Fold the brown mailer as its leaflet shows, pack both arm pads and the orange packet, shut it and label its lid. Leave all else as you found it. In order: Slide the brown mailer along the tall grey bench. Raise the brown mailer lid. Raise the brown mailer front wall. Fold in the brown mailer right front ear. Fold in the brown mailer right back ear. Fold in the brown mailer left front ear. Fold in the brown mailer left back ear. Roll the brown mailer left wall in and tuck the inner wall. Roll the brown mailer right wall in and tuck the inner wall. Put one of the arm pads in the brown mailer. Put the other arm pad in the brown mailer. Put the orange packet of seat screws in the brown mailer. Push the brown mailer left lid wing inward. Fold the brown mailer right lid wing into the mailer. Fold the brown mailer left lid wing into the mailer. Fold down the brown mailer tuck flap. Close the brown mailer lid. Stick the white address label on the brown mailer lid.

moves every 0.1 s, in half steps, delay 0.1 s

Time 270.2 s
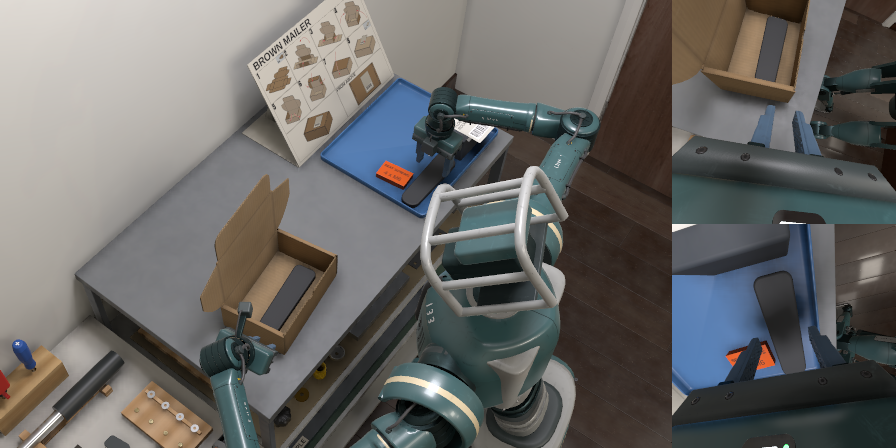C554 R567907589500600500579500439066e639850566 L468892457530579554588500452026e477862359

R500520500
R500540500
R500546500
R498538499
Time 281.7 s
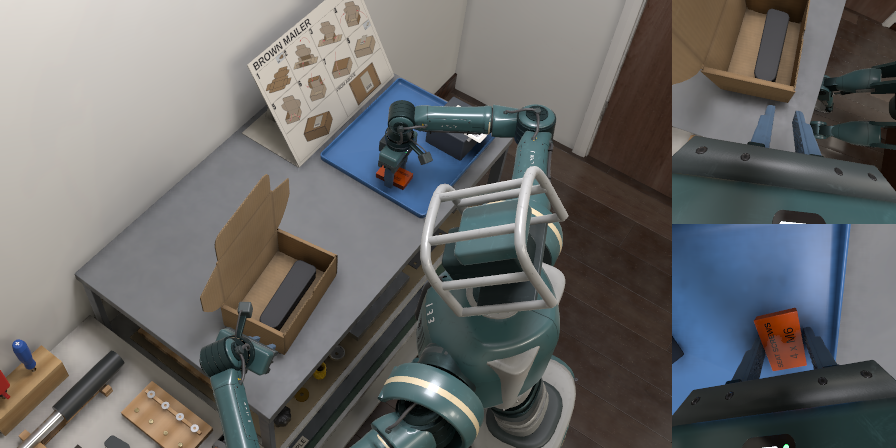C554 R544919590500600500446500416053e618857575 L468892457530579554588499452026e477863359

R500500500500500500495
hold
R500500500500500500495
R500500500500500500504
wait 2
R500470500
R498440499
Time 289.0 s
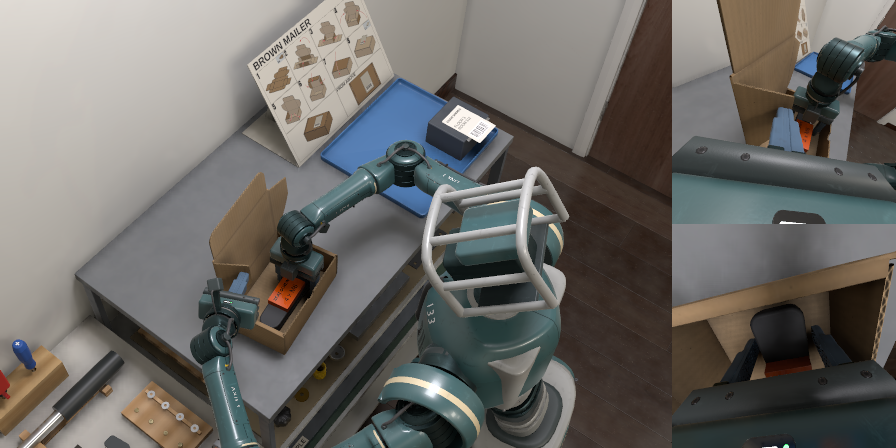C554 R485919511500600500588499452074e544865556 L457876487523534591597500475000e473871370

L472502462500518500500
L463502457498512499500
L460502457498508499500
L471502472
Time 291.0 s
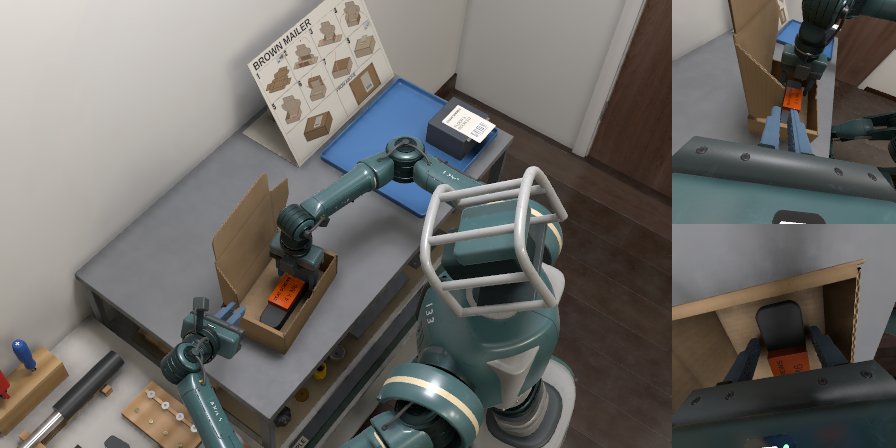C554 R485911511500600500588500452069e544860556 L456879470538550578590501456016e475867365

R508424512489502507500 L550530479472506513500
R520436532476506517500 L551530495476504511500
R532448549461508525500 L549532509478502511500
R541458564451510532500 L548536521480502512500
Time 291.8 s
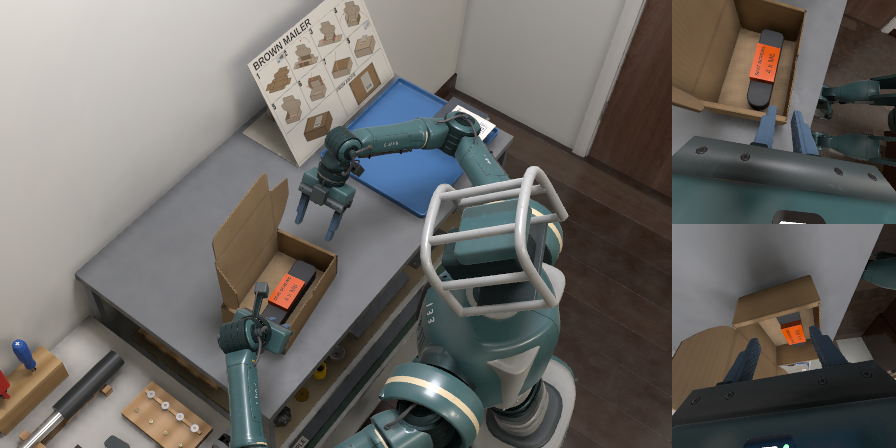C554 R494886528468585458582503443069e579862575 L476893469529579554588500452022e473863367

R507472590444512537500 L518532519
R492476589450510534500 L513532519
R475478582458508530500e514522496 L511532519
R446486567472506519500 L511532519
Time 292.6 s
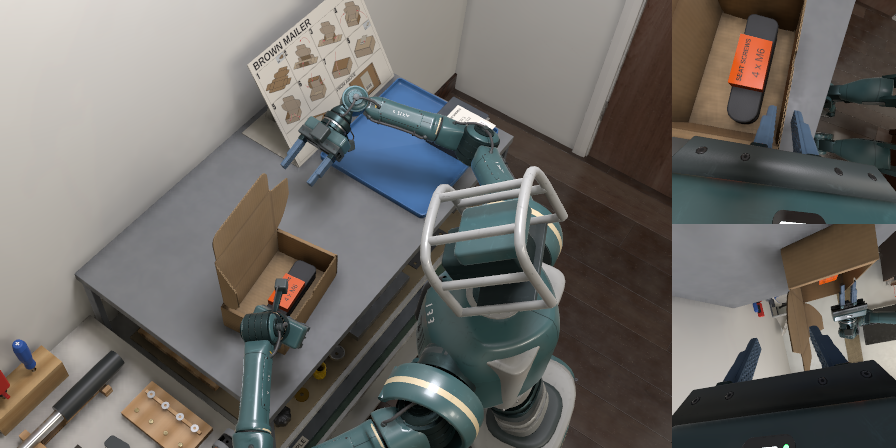C554 R481878559439536430575498434069e585872575 L483905477527582551588500452022e471868375

R433498494499500502500
R451498465
R466500450
R483500461
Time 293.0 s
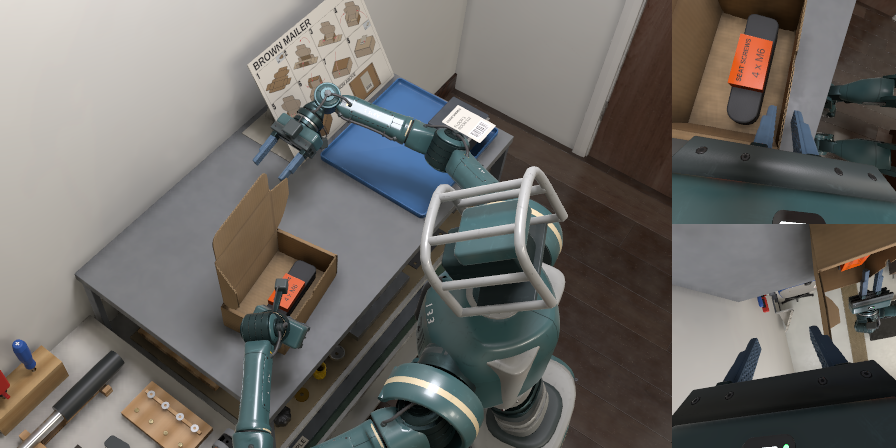C554 R467877559439534429575498434069e569871570 L483905477527582551588500452022e471868375

R494500485
hold
R500500500
hold
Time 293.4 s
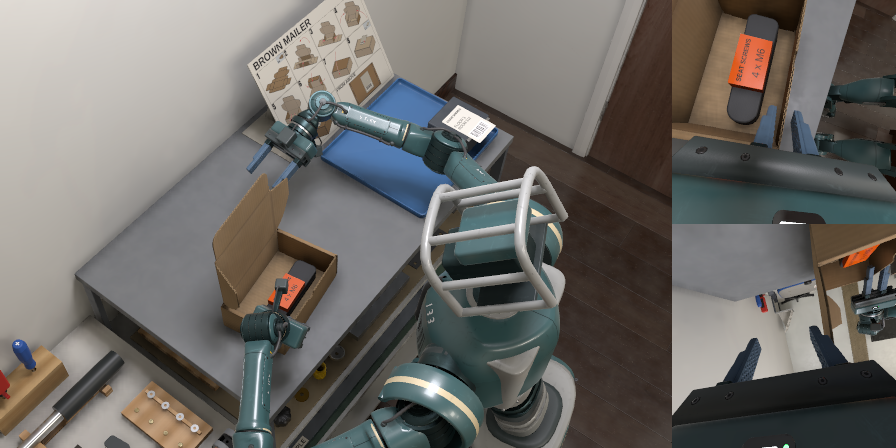C554 R464877554438535429575498434069e568872570 L483905477527582551588500452022e471868375

hold
L501498498
hold
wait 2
L504514508500500500490
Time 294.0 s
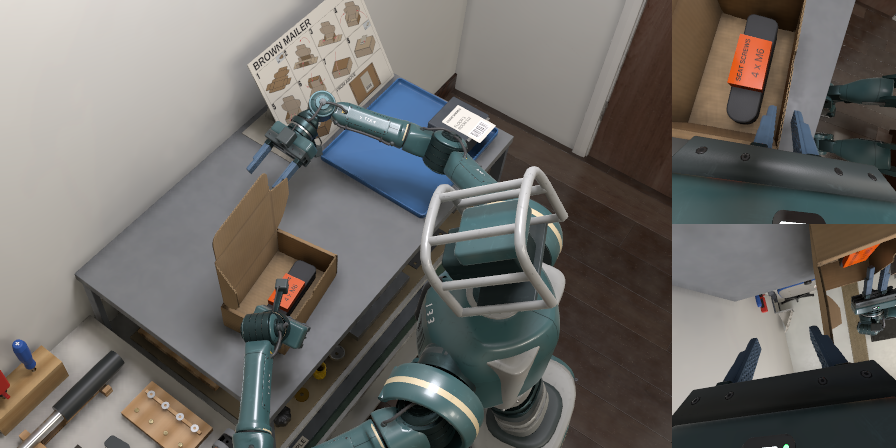C554 R464877554438535429575498434069e568872570 L483905476527582551588500452022e471868374

L506526515
L506524512
hold
hold
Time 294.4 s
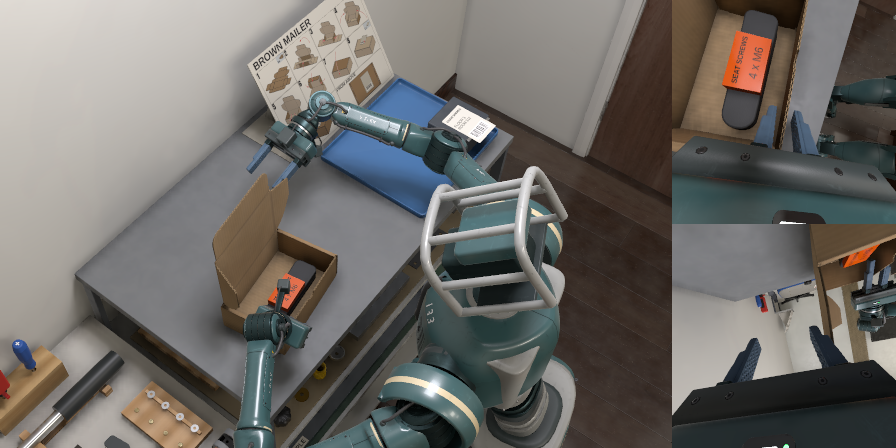C554 R464877554438535429575498434069e568872570 L484909478527582551588500452022e470869376

hold
hold
hold
L500500500500500500488
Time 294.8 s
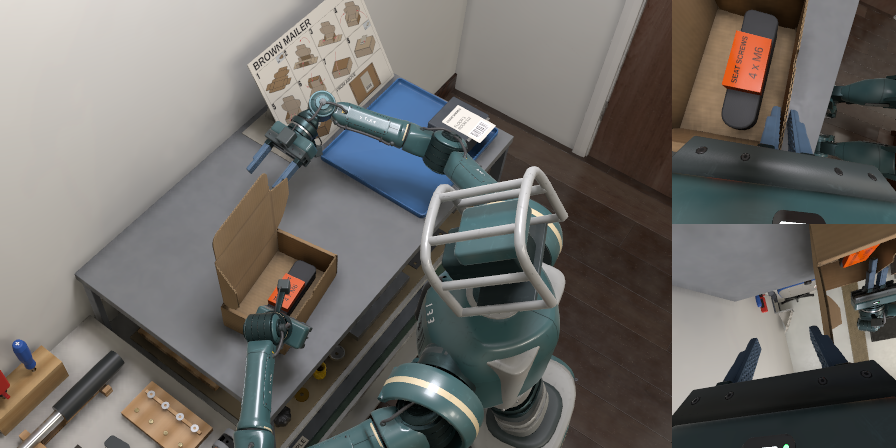C554 R464877554438535429575498434069e568872570 L484909478527582551588500452012e470869376

hold
hold
L499500502
R506500492
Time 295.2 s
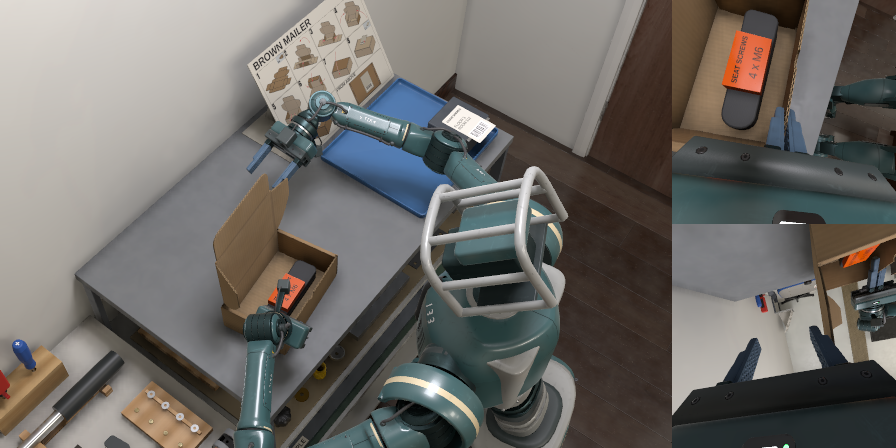C554 R464877554438535429575498434069e568872570 L484909478528582551588500452003e470869376

R521500481500498500500
R534500468500490500500
R541500459500482500500
R542500452500476500500
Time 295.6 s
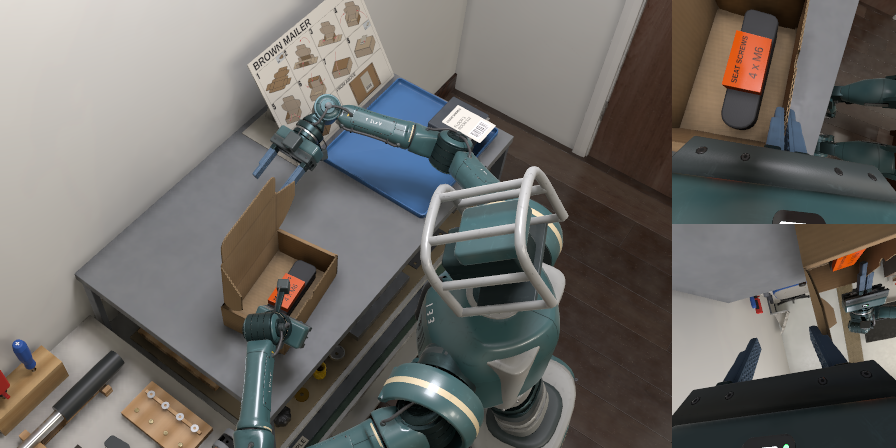C554 R469877549441535427578498437068e572873571 L484909478528582550588500452002e470869376

R537500445500474500500
R525498440500476500500
R512498435497484500500
R500498436
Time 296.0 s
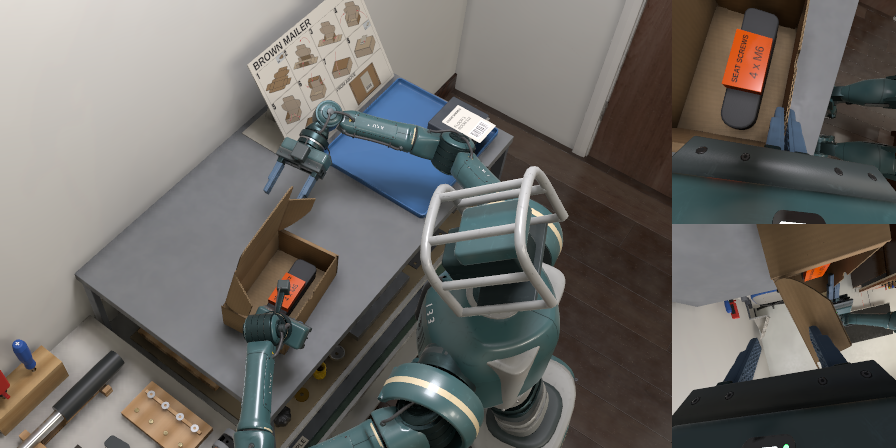C554 R476877539454535418587499451068e573874571 L484908478527581551588500452002e470869376

R494498441
R490498448500500500500
R488500457
R488500464
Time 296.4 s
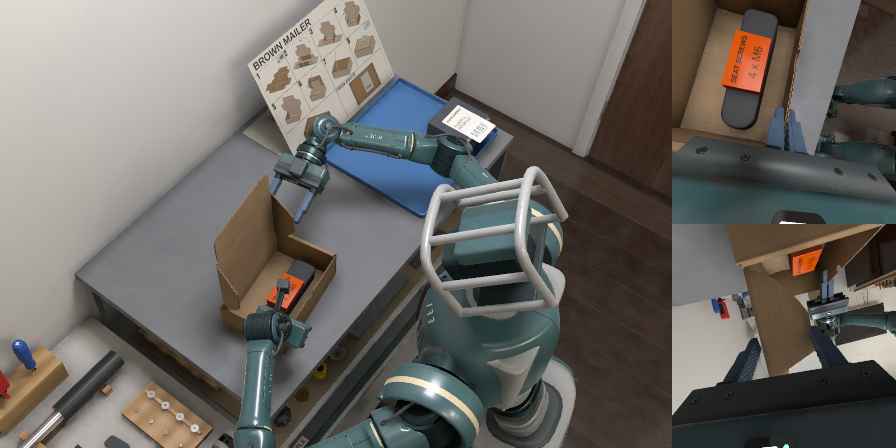C554 R475877528456534417588498452069e572875570 L484909478527582550588500453002e470869376

R490500468
R492500475
hold
hold
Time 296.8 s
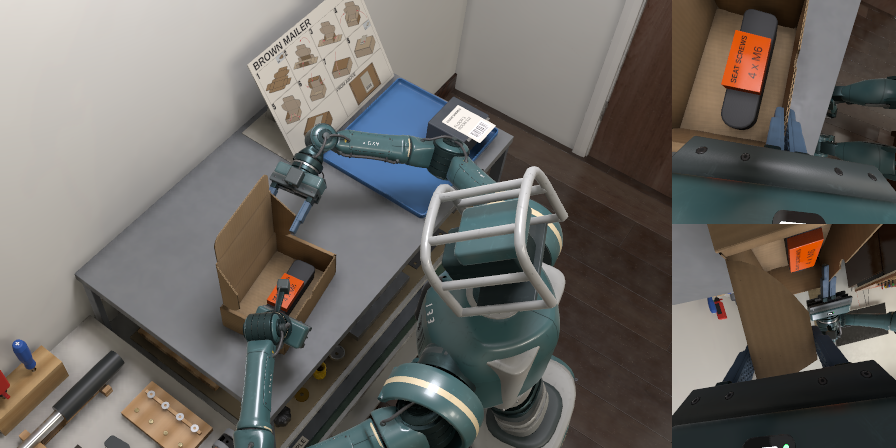C554 R473877522455534417588498452070e571876569 L484909478527582551588500453002e470869376

hold
R500500500500500500492 L502500501500502500511
hold
hold
hold
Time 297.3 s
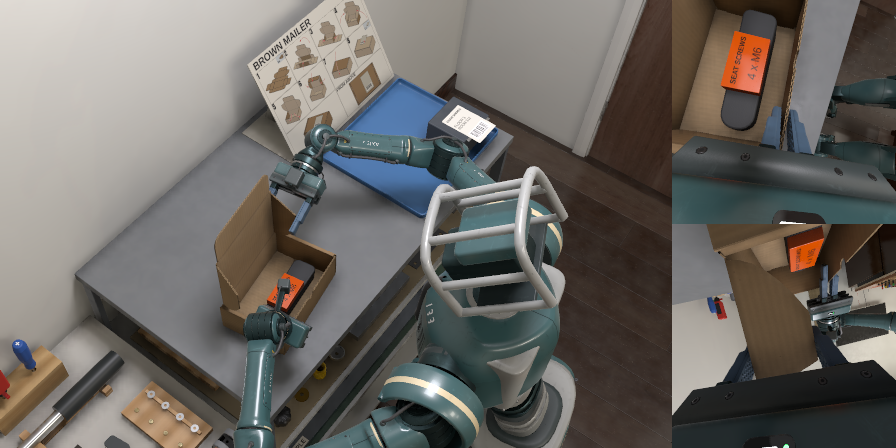C554 R473877522455534417588498452069e570876569 L484909479527582550588500452014e470869377

L496486492
L488464477500498500500
L481448466
L478444464501498498500
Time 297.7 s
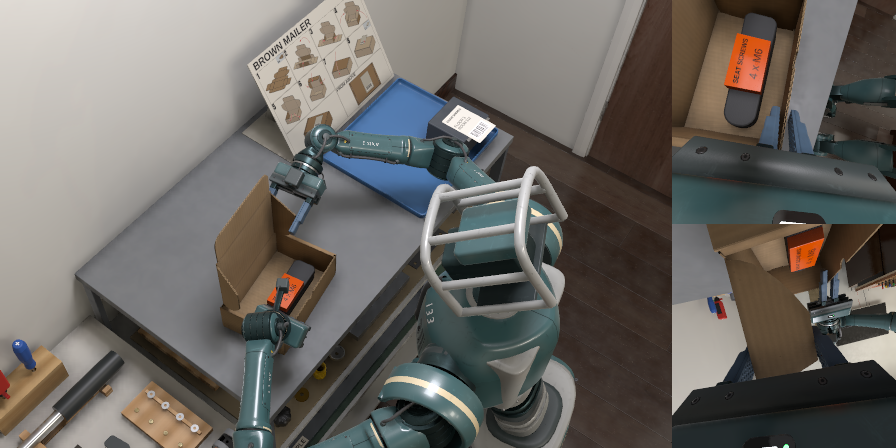C554 R473877522455534417588498452069e570876569 L483905477527582551588500453013e470868375

L468440466509496495500
L450438467522494489500
L434436467533492485500e529492441
L426436471539490480500e530496447
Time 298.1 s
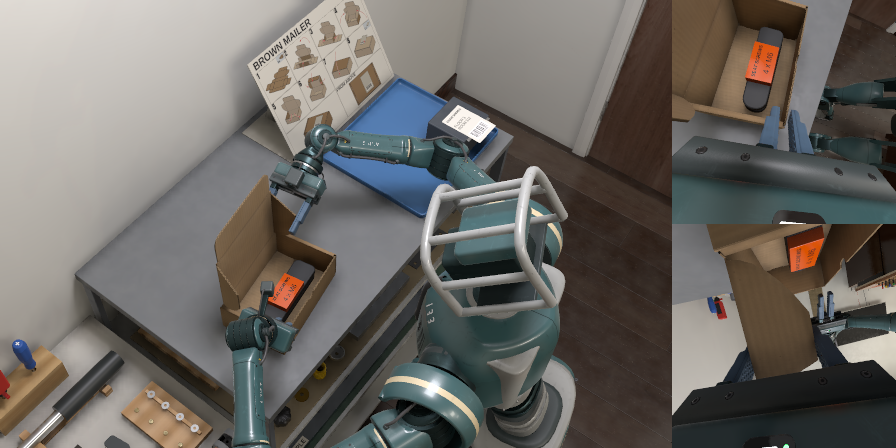C554 R473877522455534417588498452069e570876569 L476893469528577557589500455013e474864366

L420440484542490480500e520504469
L417452510541494481500
L418464534537496483500
L426472551534498484500
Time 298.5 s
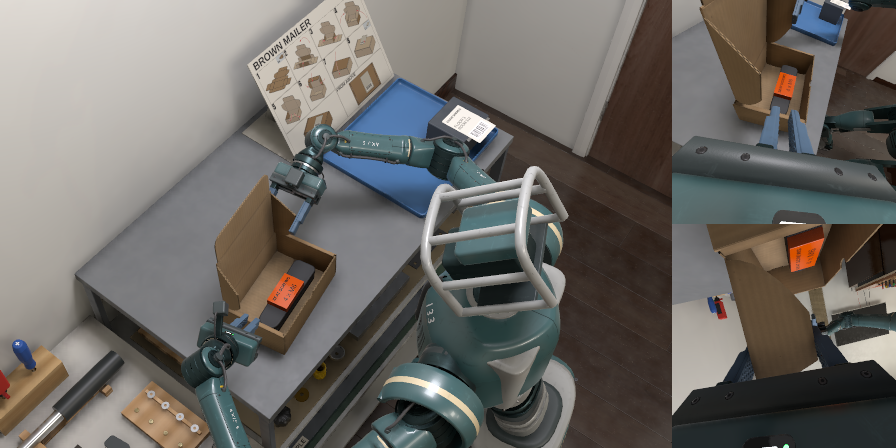C554 R473877522455534417588498452069e571876569 L459880466533553578592500461013e477865360

L453480552527500489500
L496490546
L527496540506498499500
L535498536
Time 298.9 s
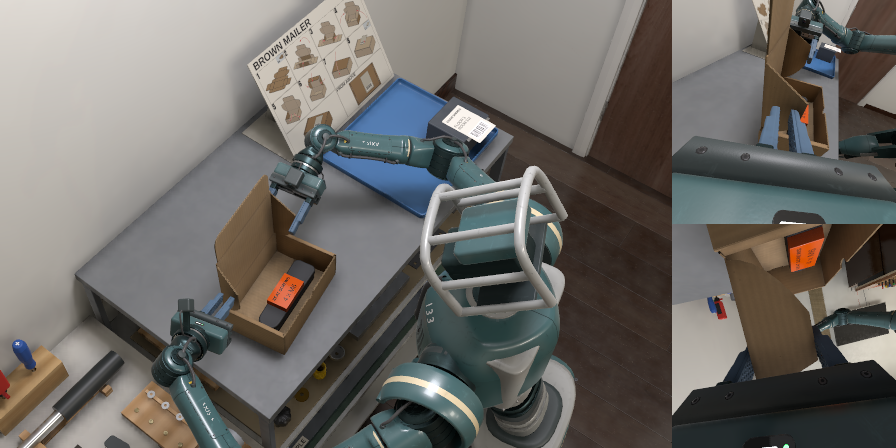C554 R473877522455534417588498452069e570876569 L450876476537535586592500461013e473871370

R504502498502498504500 L531504528500500500500
R511504493507500513500 L530508514
R519508489512500523500 L530514501
R525510485516500531500 L532520492
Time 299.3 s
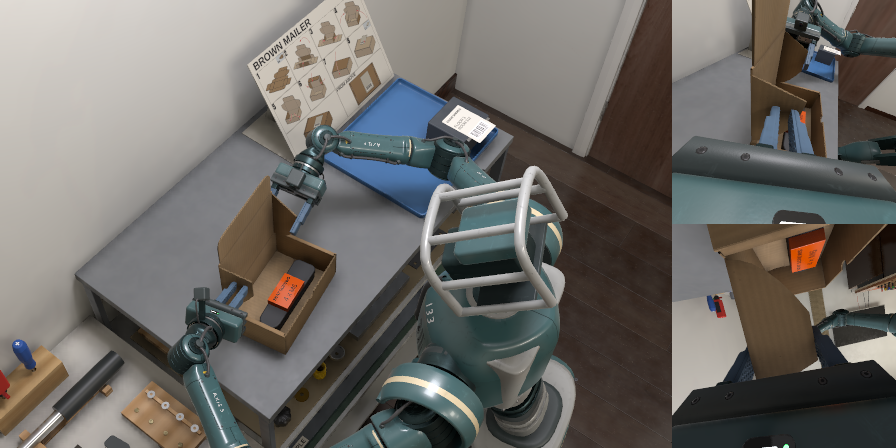C554 R474877521454534418588503452069e572877570 L456877482536534587592500462014e473872371

R527512483519498534504e544510510 L530524488
R527516483519498536500 L526526487
R525520485519498536500 L523530488
R524524486519498536500 L522530489
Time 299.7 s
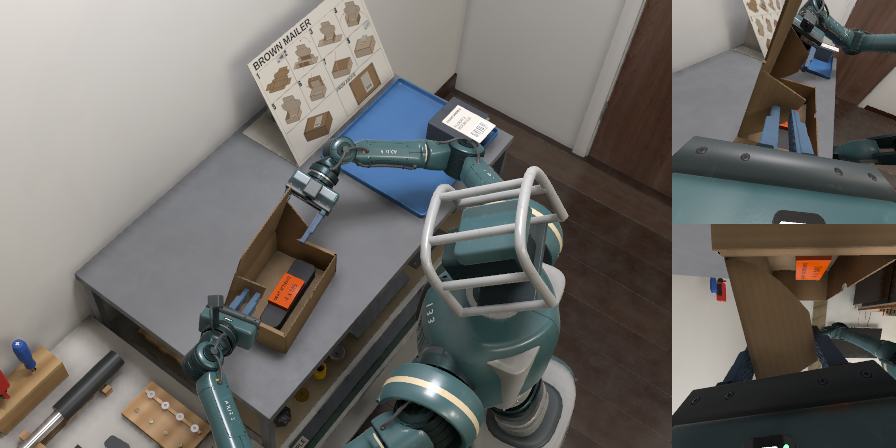C554 R479880519446532423584529454069e581879572 L462881480536534587592500462013e476873366

R523526488519498536500 L522530489
R521528486521498535500 L518532491
R520530488519498534500 L516534493e509502486
R517530488518498535500 L515536494
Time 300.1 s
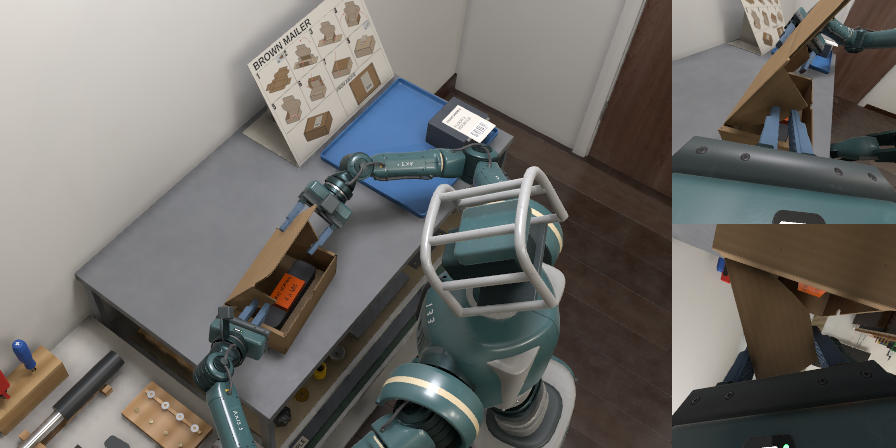C554 R484885516438528427572556459069e591884571 L466887477536534587592500462013e478875363

R513524490516498528500 L512528494
R508512493
L500504500
R500502500500498500500
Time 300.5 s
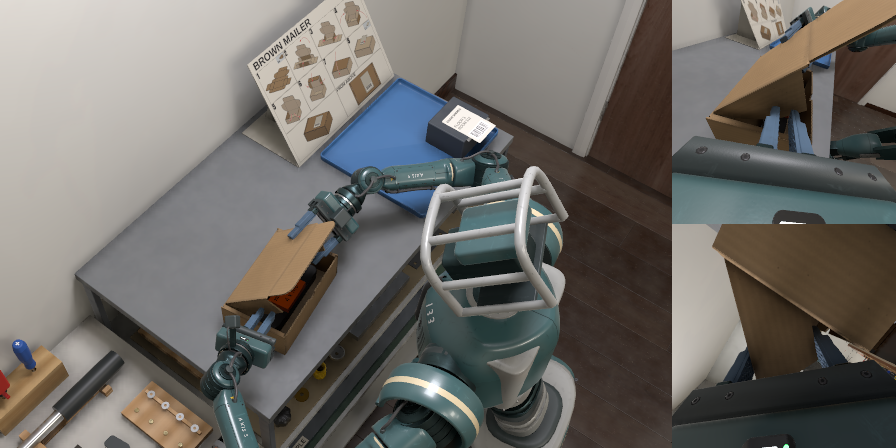C554 R487889515433523430560572466069e596888569 L469893476536534587592500462013e480876361

hold
hold
hold
L485492470500500500486
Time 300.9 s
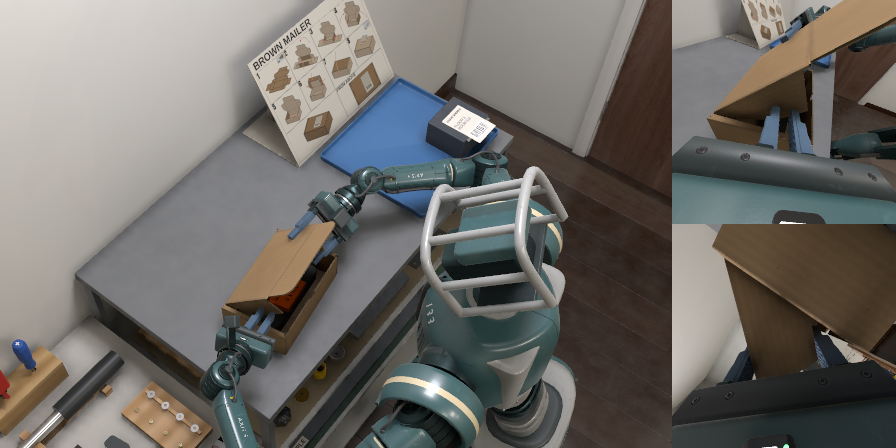C554 R487890515433523429561572466069e596888569 L469893476536534587592500461013e480876361

L472480446498496499500
L473456450487484497500
L489434476474472497500
L501418496466462498500
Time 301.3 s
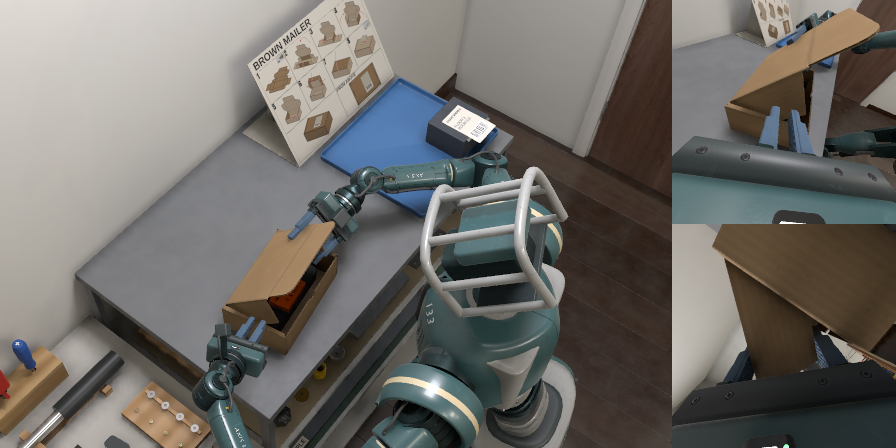C554 R487890515433523429561572466069e596888569 L464887468530539587595497468011e482871355

L506412505463456498500
L509410508461454497500
R500500500 L512410510460450496500
L520430524460450496500
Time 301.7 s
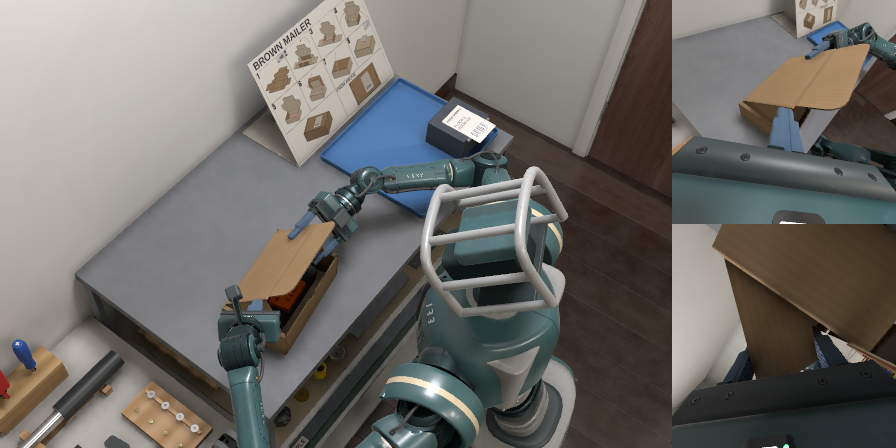C554 R487890515433523429561572466069e596888569 L466868469505562578600491501000e479858355

L530456542463452495500
L537480559464456497500
L544492564466458498500
L546504558471462497500
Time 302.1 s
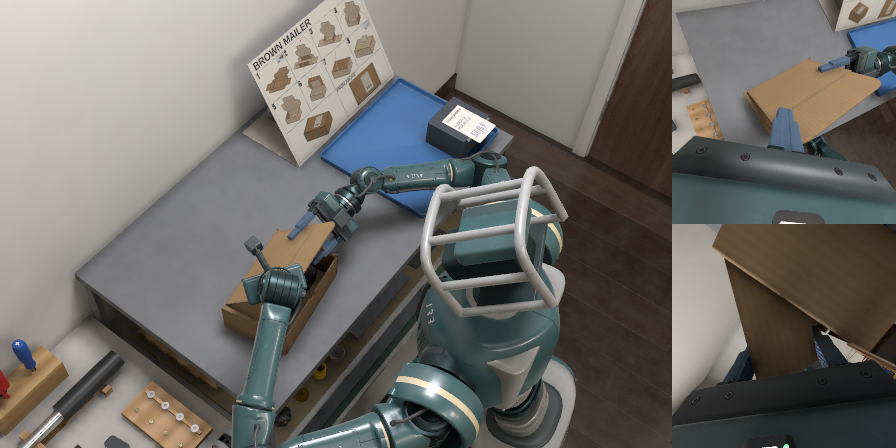C554 R487890514433523429561572466069e596888569 L472860478483581557593494535000e469845375

L546512545476468498500
L542524521481474495500
L538534497485480493500
L531542484484474487500e501492527
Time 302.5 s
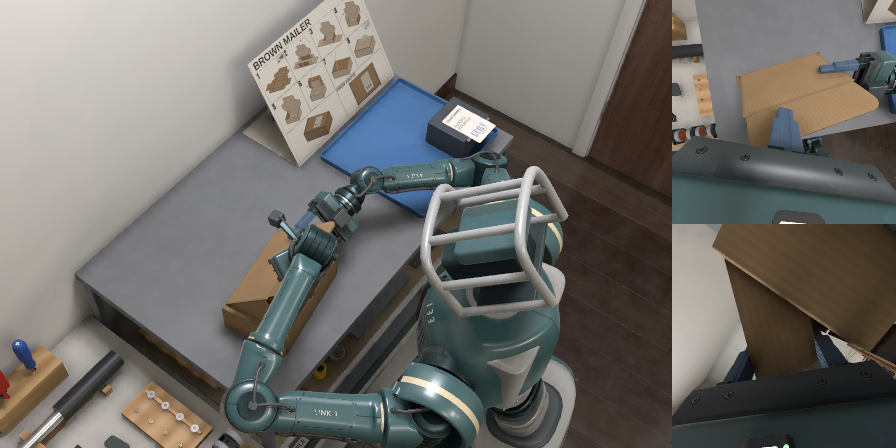C554 R487890515433523429561572466069e596888569 L481863486475589537583500555000e466835398

L529544483481464482500e504490537
L524550486478458477500
L518556491476458473500
L509558495479460472500
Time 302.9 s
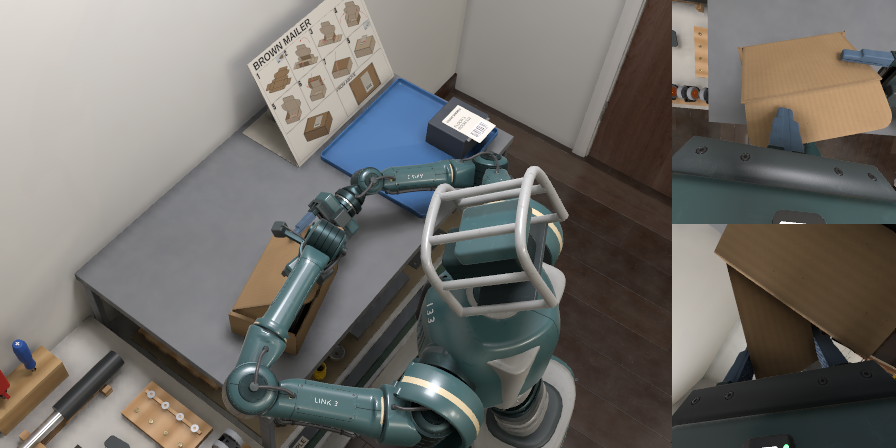C554 R487890514433523429560573467069e596889569 L486872483480596519566499575000e467833405

L504556498482462475500
L499558502487472481500
L493566502
L494574501
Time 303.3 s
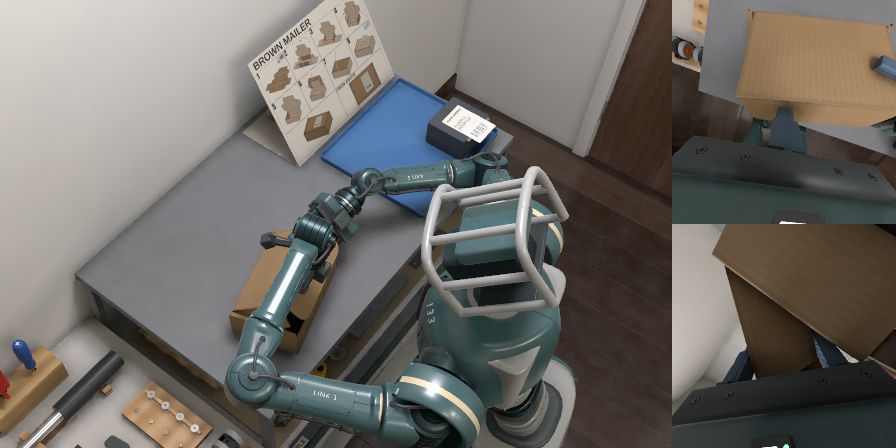C554 R487890514433523429559574467069e596889569 L487881483491599505548500588000e467837411

L497562500500500497500
L500554500
L500548500
L497540500
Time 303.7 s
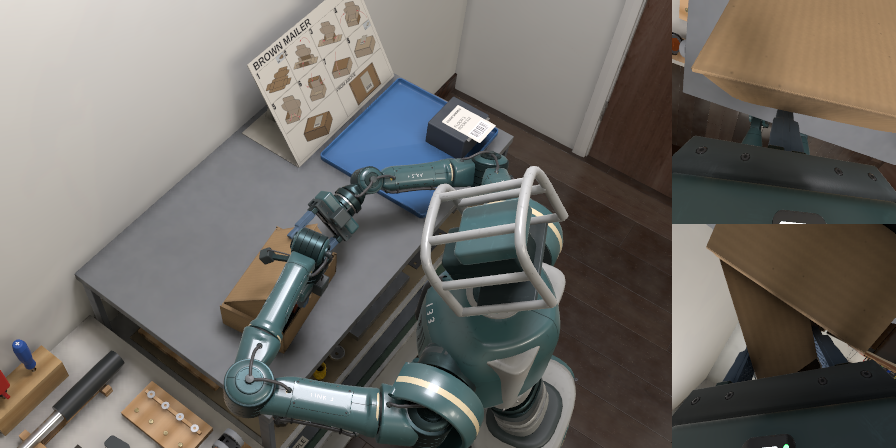C554 R487889515433522429560572466069e596888569 L487893483492600504547500588000e466844411

L498534499
L500528500
L500524500
L499514502
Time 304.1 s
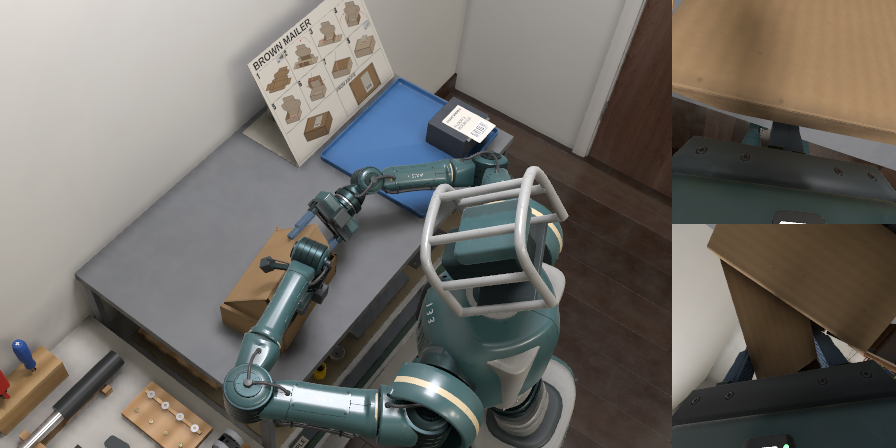C554 R487890515433523429560572466069e596888569 L487900483492600504547500588000e465848410

hold
hold
R501502498500498500510
R501500498502498501507
hold
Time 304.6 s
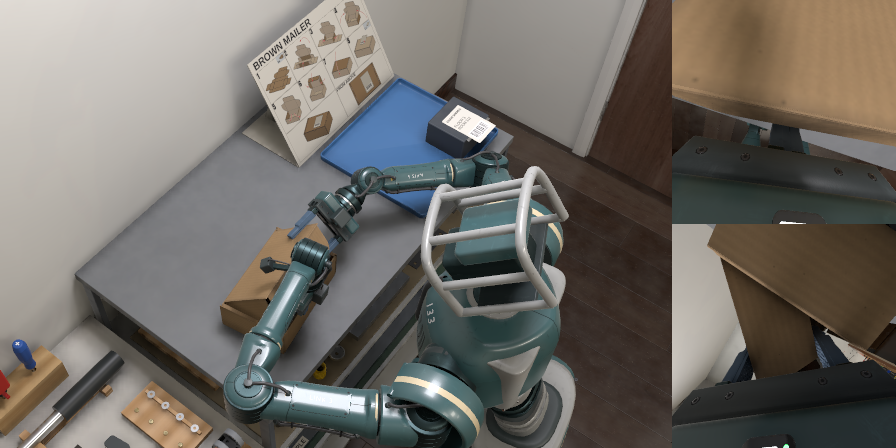C554 R487890515433522429560572466075e596888569 L487900483492600504547500588000e465848410

hold
R502502504501498498500
R508500512501498496500
R514496521504496495500
